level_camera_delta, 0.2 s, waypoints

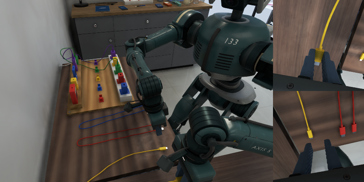R 80 526 436, 19 98 4, -21 0 98, 24. L 122 478 229, -8 100 -1, -24 -1 97, 15. Base. Camera 614, 0 62 79, 100 0 0

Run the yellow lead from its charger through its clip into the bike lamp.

R508526479500501498500 L501495491499500502485 B500500500
